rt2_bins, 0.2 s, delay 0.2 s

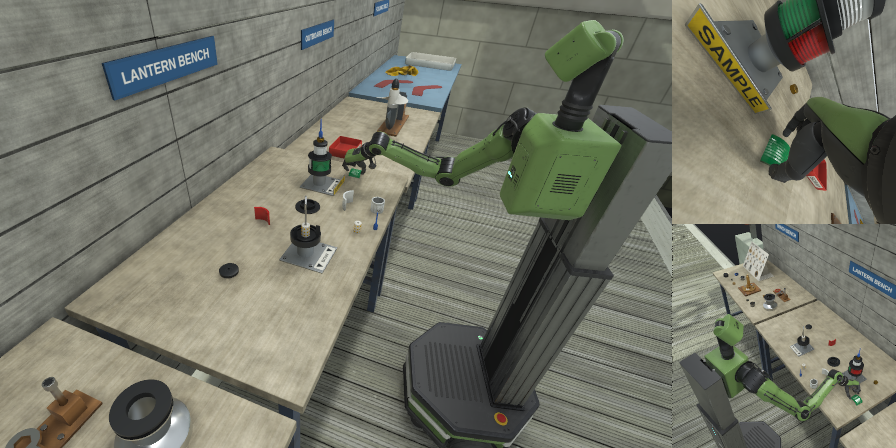R 570 -476 31, -11 -46 -88, 97 -24 1, 33, tips 15 14 124, 15 80 125, 6 44 73, -10 40 65. Base. Camera 543 930 778, 5 -80 -59, -99 -10 5

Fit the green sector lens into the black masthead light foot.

0 128 128 126 128 128 128 152 128 128 128 128 128 128 128 128 128 128 128 128 128 128 128
